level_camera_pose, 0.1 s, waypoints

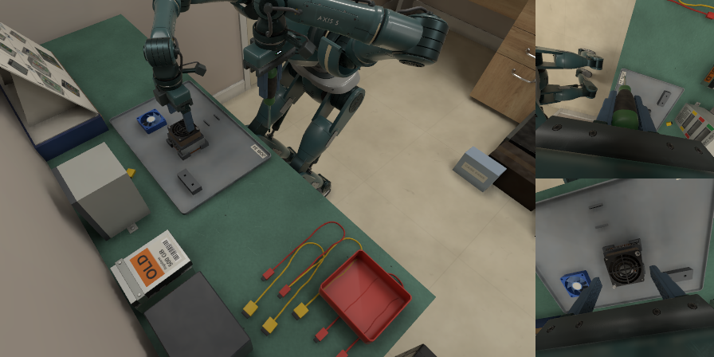R -252 664 680, 0 100 0, 65 0 -76, 84. L -1 509 615, -2 100 1, -71 -1 -71, 29. Base. Camera 778, -1 82 58, 100 1 0
R437666420500600500565500424084 L500627404498600501429499429029 B500500500

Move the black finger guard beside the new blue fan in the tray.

R437667420500600499564499423079 L500627404499600500429499430000
